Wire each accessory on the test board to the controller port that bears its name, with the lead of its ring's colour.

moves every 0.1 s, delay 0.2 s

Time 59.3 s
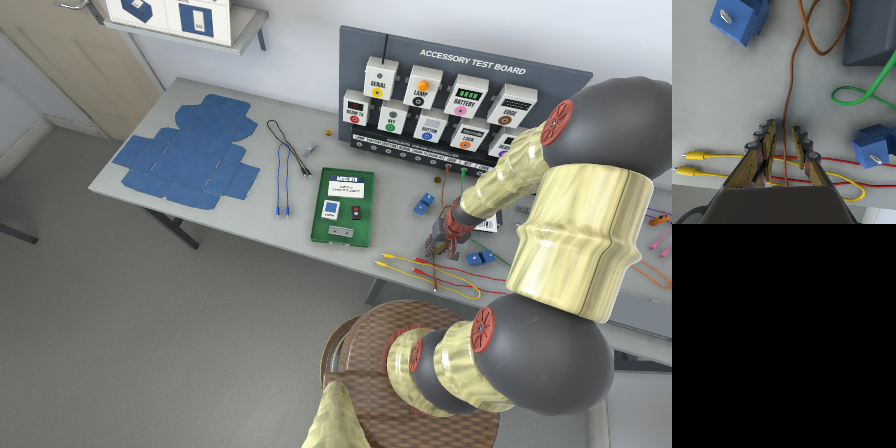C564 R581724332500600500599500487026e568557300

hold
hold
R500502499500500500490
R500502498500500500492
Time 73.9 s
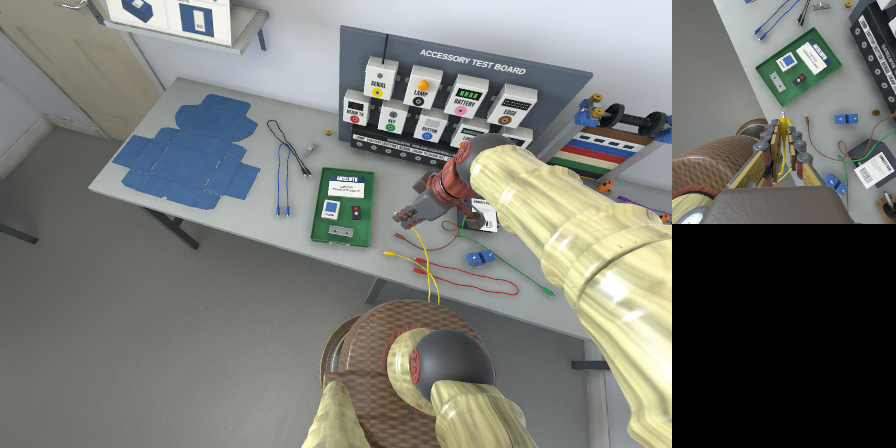C564 R542650328480596518566500575010e545535225

R505433524503512504500
R505434526504512504500
R505435528504512503500
R504437532504513503500
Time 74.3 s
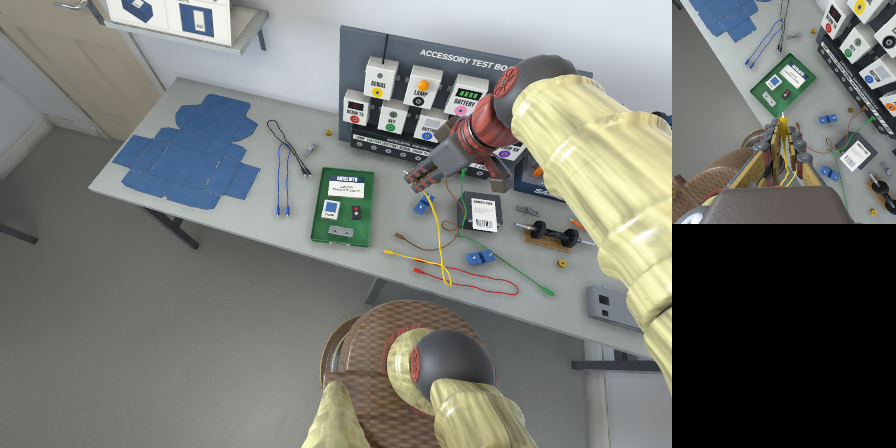C564 R544623337480595525578500563010e544533219

R502441538504513502500
R499452547503514502500
R496467555501514501500
R493495557499514500500
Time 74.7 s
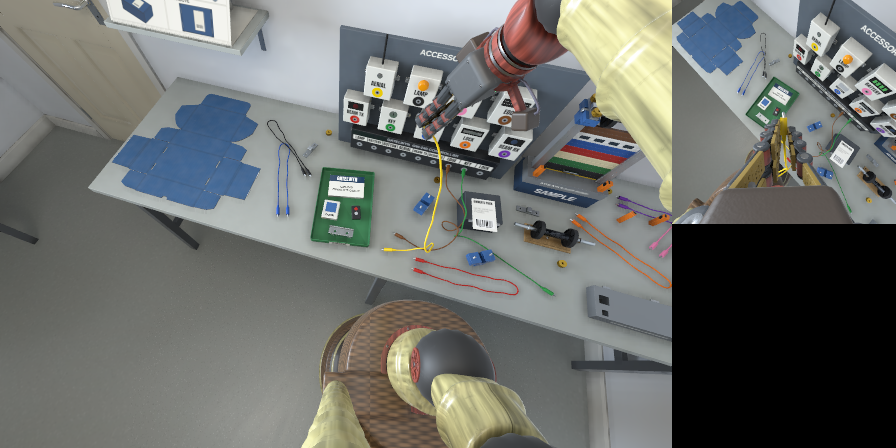C564 R545598351482593533588500548010e545530223

R491522555499514499500
R493545545498514499500
R497555534498514499500
R500561525498513500500
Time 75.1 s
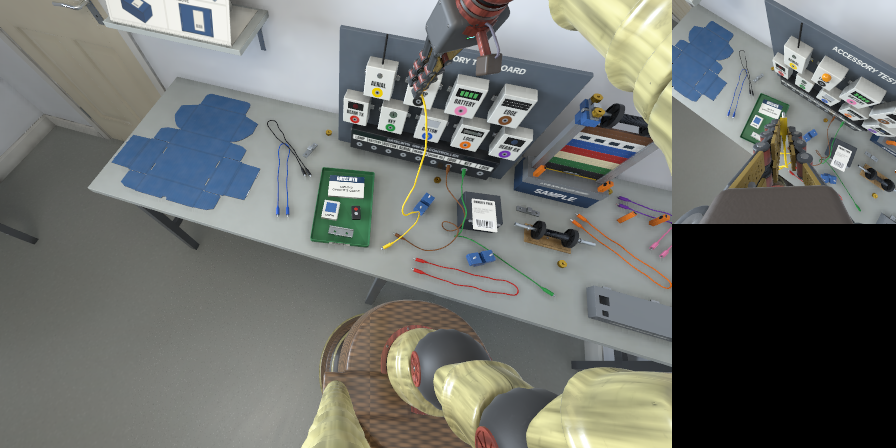C565 R541600374490594534596500529010e547527243

R502565520498513500500
R504567517498512500500
R504567515498512499500
R505567514498512499500
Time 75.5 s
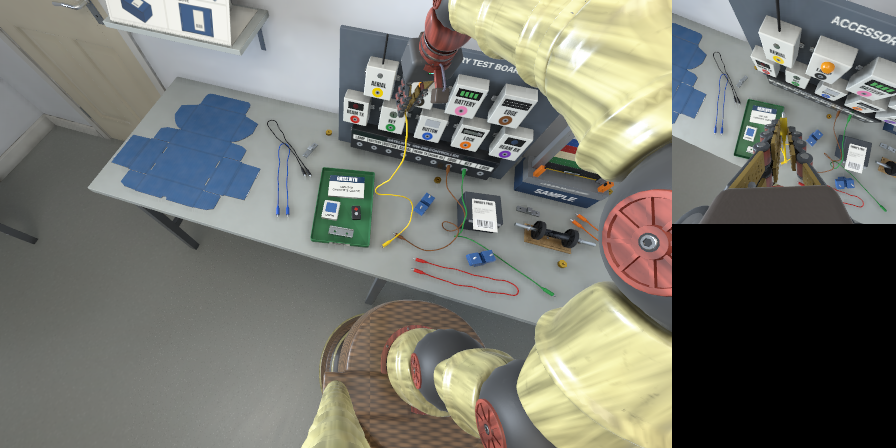C565 R541625385496595531599500511010e547530260

R507568512497512500500
R511568511497512500500
R514567511498512500500
R517565509498512500500
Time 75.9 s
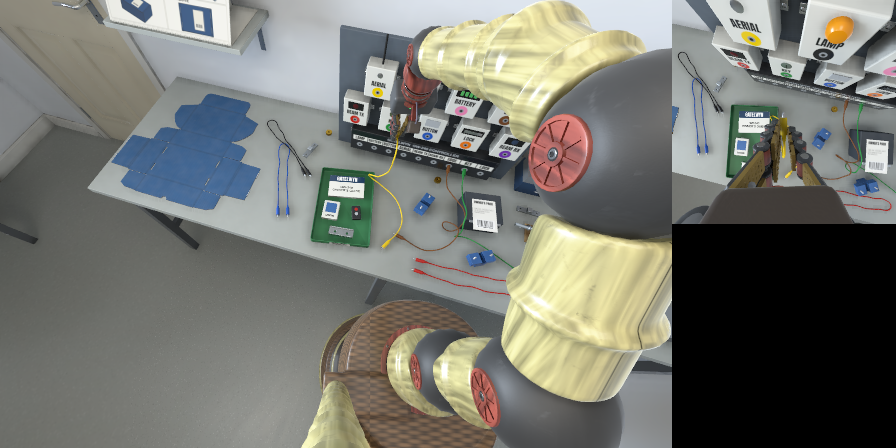C565 R544653391502596527600500494010e546536277

R520564507498511501500
R521559509498510501500
R520554512499508500500
R517548515499505500500
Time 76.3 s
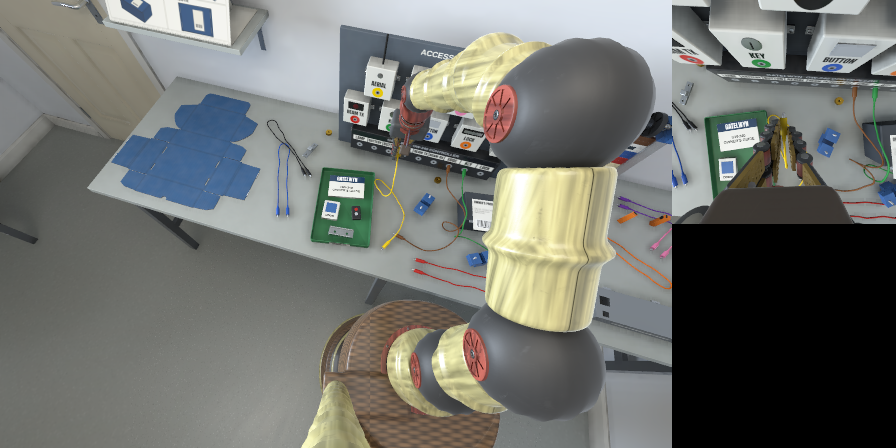C565 R549677394505597523598500480010e547546295

R514543517500504500500
R512536520
R509532520
R507526518
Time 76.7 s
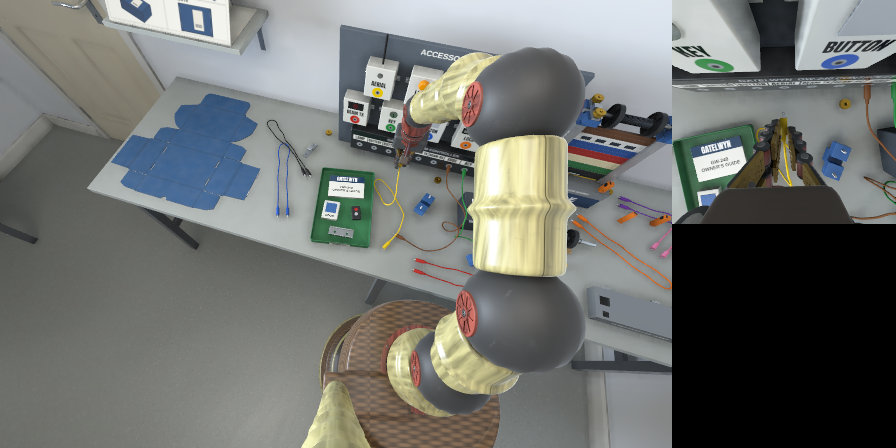C565 R557700402506598520595500470010e549558310

R506520514
R504510507
R502503501500500500500
hold
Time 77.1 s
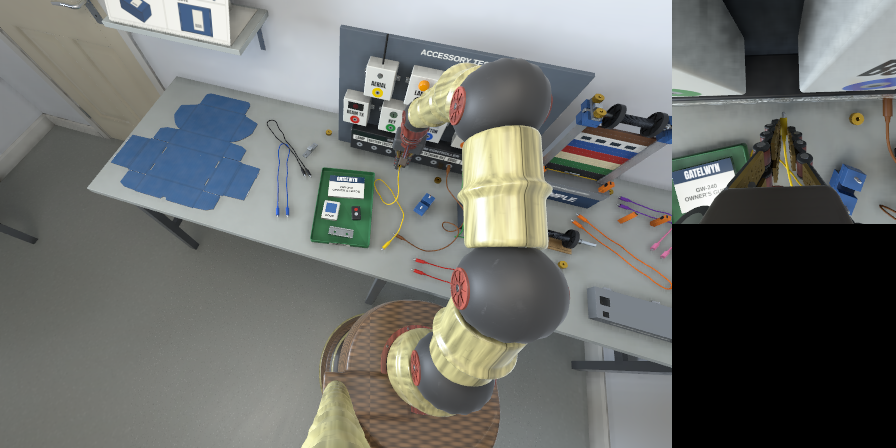C565 R559711409506598520595500470010e551567320

hold
R502497504499500500500
R503496508498500501500
R503496509498500501500
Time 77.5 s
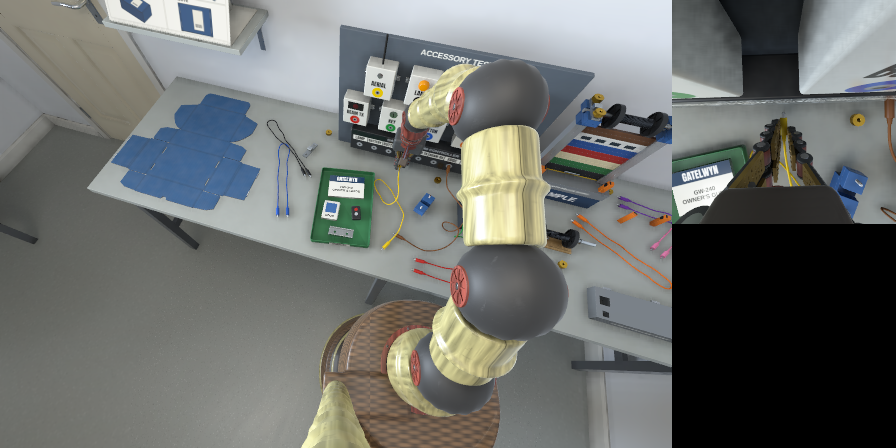C565 R559711409506598520595500470010e551568321

R503498506
R503497504
R502497504
R502497503
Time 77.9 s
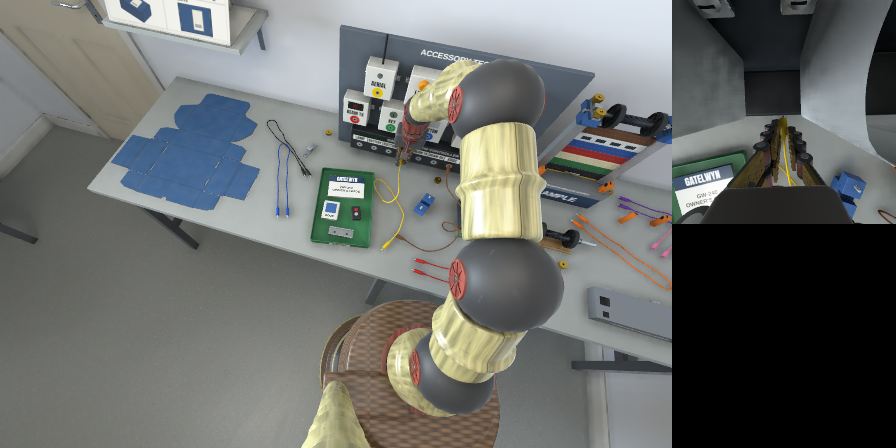C565 R560710412505598518595500470010e552570323

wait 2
R501497502
hold
R502497504
R502496506
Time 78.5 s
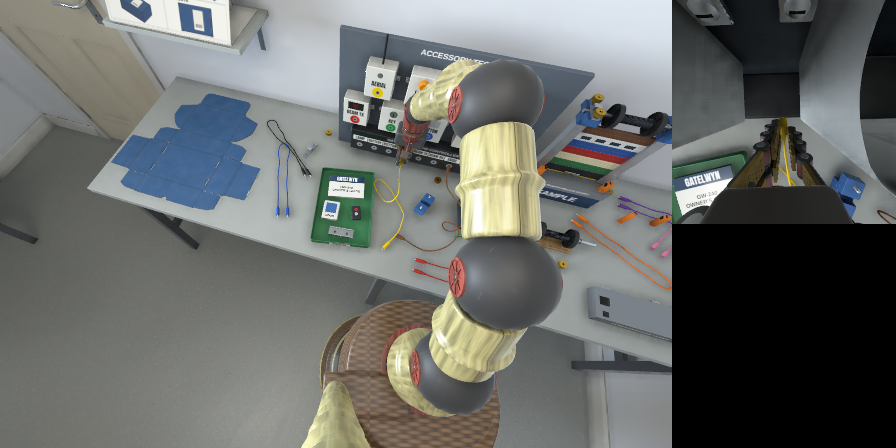C565 R561710413505598517595500470010e552570324

R503496507502500499500
R503496508
R503496509
R503496508503500500500
